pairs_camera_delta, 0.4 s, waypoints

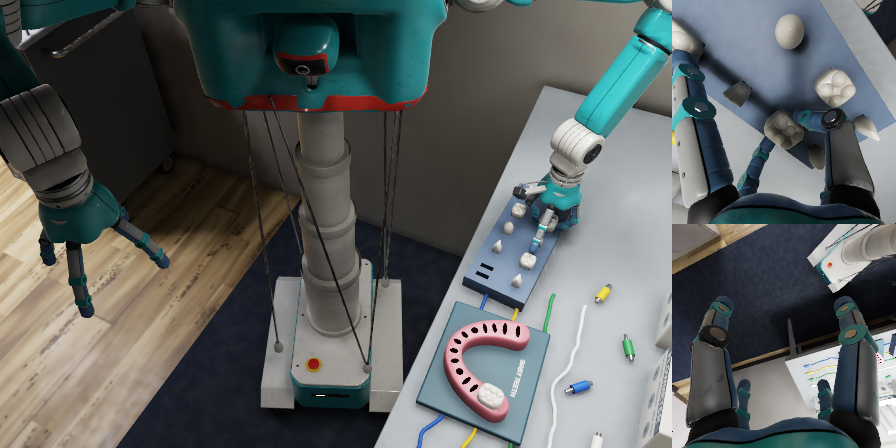R -289 44 740, 3 64 76, 100 2 -6, 126, tips 0 -73 123, 72 0 123, 0 72 123, -72 0 123. L 440 -6 1220, 4 65 76, -84 -39 37, 31, tips 0 22 123, 96 0 109, 0 -22 122, -93 0 112. Base. Camera 988, -3 -65 -76

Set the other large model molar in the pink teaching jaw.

R: position x=+0 y=+0 z=+0 middle middle_x=+0 middle_y=+0 middle_z=+0 | L: position x=-4 y=-28 z=-40 rotation rx=+0.3 ry=+2.9 rz=+3.9 grip=-17 thumb thumb_x=+0 thumb_y=-12 thumb_z=-4 index index_x=-9 index_y=+0 index_z=+7 middle middle_x=+0 middle_y=+14 middle_z=-6 ring ring_x=+7 ring_y=+0 ring_z=+5
